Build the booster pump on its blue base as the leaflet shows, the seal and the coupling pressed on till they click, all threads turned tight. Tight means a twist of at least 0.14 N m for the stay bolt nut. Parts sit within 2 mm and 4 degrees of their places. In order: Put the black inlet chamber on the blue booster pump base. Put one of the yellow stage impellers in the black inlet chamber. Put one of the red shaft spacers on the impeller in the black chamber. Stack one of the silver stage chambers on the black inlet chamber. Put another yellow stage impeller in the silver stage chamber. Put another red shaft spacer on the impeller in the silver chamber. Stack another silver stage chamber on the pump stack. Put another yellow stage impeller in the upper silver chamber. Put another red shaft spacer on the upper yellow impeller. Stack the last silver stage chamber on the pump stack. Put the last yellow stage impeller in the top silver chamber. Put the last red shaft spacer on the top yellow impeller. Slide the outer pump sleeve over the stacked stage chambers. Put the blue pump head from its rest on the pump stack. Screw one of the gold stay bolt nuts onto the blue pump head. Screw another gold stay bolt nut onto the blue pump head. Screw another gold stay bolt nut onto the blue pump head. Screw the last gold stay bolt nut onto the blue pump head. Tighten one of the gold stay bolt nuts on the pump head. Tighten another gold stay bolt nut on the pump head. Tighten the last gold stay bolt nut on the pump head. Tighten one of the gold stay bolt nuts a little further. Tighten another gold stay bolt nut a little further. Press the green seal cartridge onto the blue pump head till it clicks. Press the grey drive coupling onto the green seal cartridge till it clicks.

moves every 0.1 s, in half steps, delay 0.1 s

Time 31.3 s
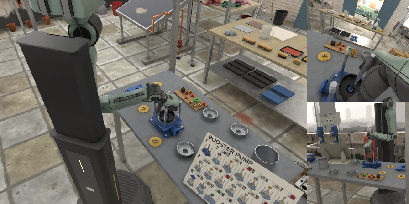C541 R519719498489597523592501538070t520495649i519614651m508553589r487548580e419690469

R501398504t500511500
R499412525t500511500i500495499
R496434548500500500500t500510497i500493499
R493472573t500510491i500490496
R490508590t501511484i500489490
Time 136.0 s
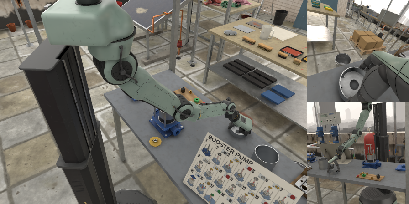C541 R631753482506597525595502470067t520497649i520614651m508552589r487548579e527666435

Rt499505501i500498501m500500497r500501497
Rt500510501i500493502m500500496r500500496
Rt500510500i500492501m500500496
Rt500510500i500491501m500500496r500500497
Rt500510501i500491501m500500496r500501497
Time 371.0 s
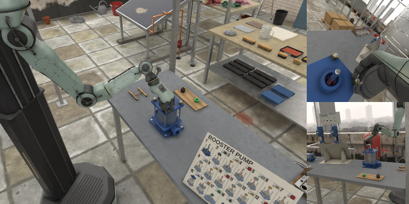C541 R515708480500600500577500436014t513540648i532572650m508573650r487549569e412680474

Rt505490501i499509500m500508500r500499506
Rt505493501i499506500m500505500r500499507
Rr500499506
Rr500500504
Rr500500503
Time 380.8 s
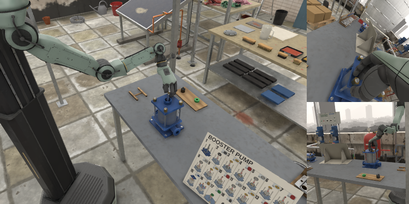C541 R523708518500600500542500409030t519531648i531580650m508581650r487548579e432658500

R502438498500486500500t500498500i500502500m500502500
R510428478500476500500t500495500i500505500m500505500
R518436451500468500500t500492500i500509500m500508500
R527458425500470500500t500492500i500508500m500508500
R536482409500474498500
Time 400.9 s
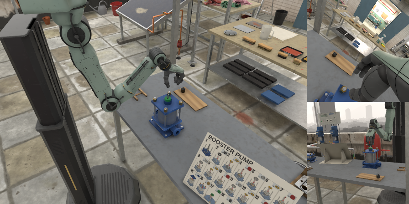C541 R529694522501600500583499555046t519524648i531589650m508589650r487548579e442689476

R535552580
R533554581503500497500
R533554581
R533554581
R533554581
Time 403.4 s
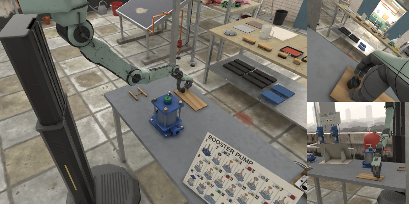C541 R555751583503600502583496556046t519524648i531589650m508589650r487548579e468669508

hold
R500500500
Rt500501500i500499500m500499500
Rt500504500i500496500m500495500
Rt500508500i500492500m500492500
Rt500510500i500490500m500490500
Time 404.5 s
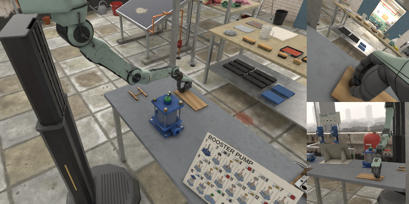C541 R555752583503600503583496556027t520532648i531579650m508578650r487548579e468669508

Rt505545480i497478492m499479490
Rt506544480i497476492m499478491r500500496
Rm499478490r500500497
Rr500500497
Rt505542482i496477492m500480491r500501497
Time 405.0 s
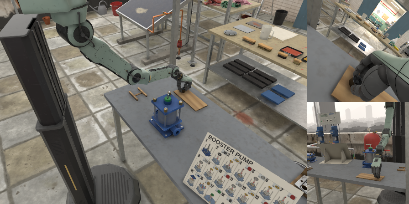C541 R555752583503600503583496556023t520535648i531578650m507577649r487548573e468669508

Rt504538484i497479493m500481492r500501497
R500496500t504534487i497481494m499483493r500501497
R500472500t503531488i497483494m499485493r500501497
R500442498t503529490i497484495m499486494
R492430483t503527491i497485495r500501498
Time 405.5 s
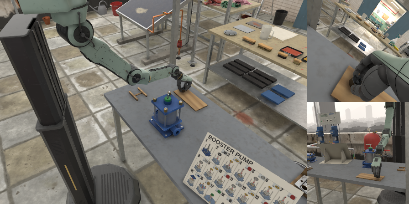C541 R555748583503600503583496556024t519535648i531578650m508577649r487550569e466671507

R485430468m500487495r499502499
R483434459500500500500
R479438447t503530489i498484495m500486494
R475442438t504534487i498482494m499484493
R471442429t504535487i497481494
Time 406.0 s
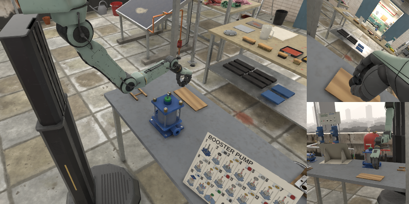C541 R549728571504600503583495555024t519534648i532578650m508577649r486552567e456680496

R469442421t504535486
R466446415
R466448415i497481493
R466450415
R465450413t504534487
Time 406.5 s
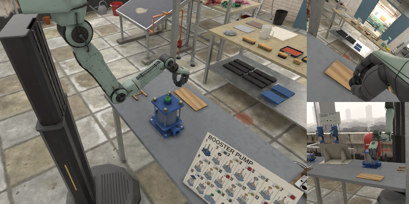C541 R541714550504600503583495555024t519535648i531578650m507577649r486552567e446687483

R463452414
R465452411
R465450411
R465450413t504533488
R465452413
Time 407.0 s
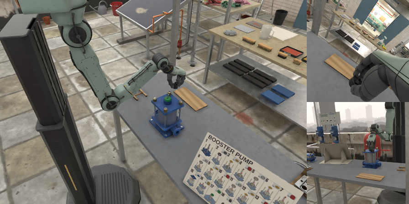C541 R531700526504600503583495555024t519535648i531578650m507577649r486552567e437690474

R465454413
R465456411
R465460413
R473476432
R482496455t503532488i497482494m500485494
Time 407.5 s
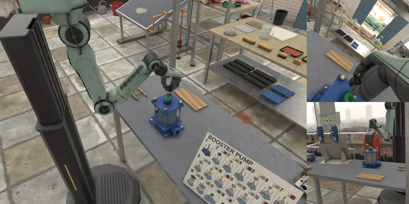C541 R520688501504600503583495555024t519534648i531578650m507577649r486552567e432690469

R491504477
R498504492
hold
hold
R502504502500500502500
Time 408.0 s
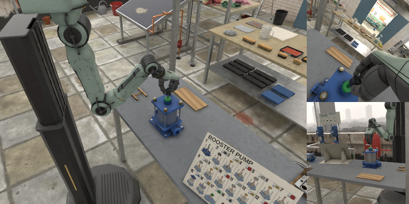C541 R519689498503600503583496555024t519534648i530578650m507577650r486552567e431691469

R503512503503500503500
R502516502
R500514500
hold
R500504500
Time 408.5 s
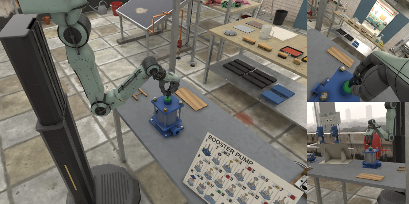C541 R519692498502600504583496555024t519535648i530578650m507577650r486552567e430691469

R500504500
hold
R500506500
R500512500
R500520500
R500526500
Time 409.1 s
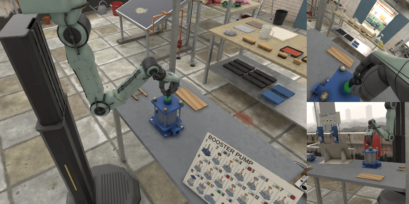C541 R519693498502600504583496555024t519535648i530578650m507577650r486552567e429691468

R500526500
R500534500t504534487
R500538500t505535486m500483493
R500530500t505537485i498481493m500482492
Rt505539484i498480493
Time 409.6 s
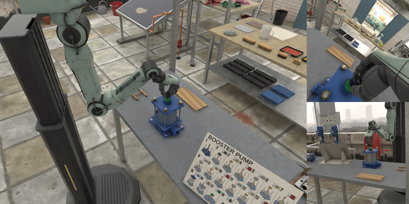C541 R519696498503600504583495555023t519535648i531577650m507576649r486552567e426691468

R500516500t506540483i497480493m500482492
R500508500i496480493m499481492
R498506500
hold
Rt505539484i497481494m500483493
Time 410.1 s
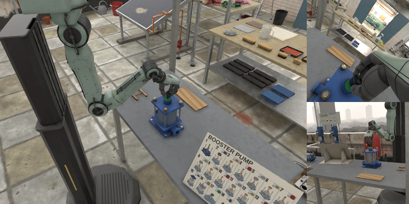C541 R519696498502600504583496556023t519535648i531577649m507576648r486552567e427691468

Rt505538485
R500506500t505536486i497481494
R500500500t504535486i497482494m500484493
R500492500
Rt504533487i497483494m500485494
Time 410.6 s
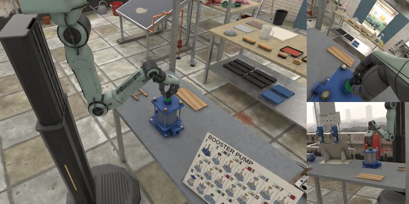C541 R519696498502600504583496555023t519535648i531577650m507576649r486552567e428691468

hold
Rt504532488i497484495
hold
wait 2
R498498500t502524493i498488497m500489496
Rt501508498i499496499m500496499
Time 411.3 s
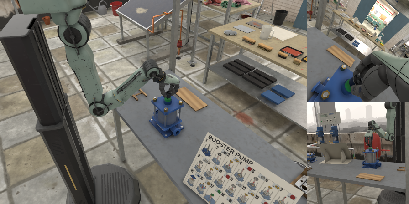C541 R520696498502600504583496555024t519534648i531578650m508576649r486552567e427691468

Rt500499500i500501500m500501500
hold
Ri500501500
Rt500500499m500501500
Rt500498500i500503500m500502500
Rt500493500i499507500m500507500r500498503
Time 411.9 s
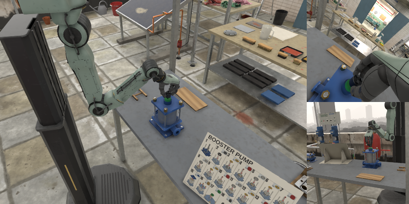C541 R519695498502600504583496555029t519532648i532581650m507580650r486552567e428691468

R500500500t501492500i499508499m501510499r501497507
Rt501495501i499504500m501507500r501497508
Ri500501500m501502500r501498507
Rr500500505
Rt500501500r500500504
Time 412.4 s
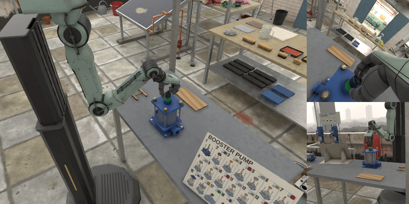C541 R519695498502600504583496555043t520525649i531587650m509587649r487548577e428691468

hold
hold
R500476500t500497500i500503500m500503501
R496452499t500493500i500507500m500507501
R480444494t500490500i500510500m500510500
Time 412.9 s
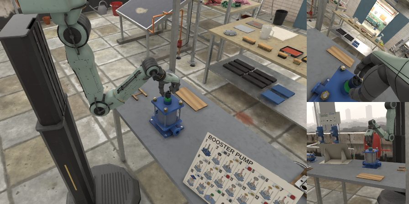C541 R519690498502600504583496555048t520523649i531590650m509590650r487548580e431691469

R463448489t500489500i500511500m500511500
R456462487t500492500
R461480488
R478494492500500502500
R494500499
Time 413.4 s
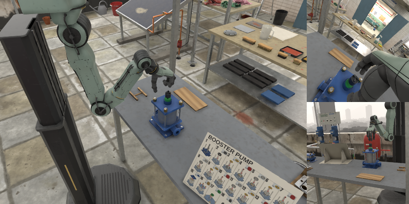C541 R510681495502600504583496555069t519512649i531601650m509600650r487548580e430691468

hold
hold
hold
hold
hold
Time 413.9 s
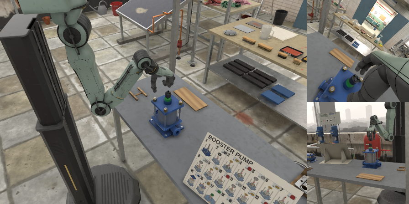C541 R510682496502600504583496555070t519512649i531601650m509601650r487548580e431691468

hold
hold
hold
hold
hold
hold
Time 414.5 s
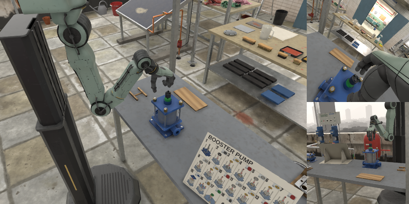C541 R510682496502600504583496555070t519512649i531601650m509601650r487548580e431691468

hold
hold
hold
hold
hold
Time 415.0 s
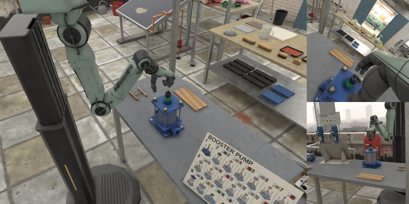C541 R510682496502600504583496555070t519512649i531601650m509601650r487548580e431691468

done
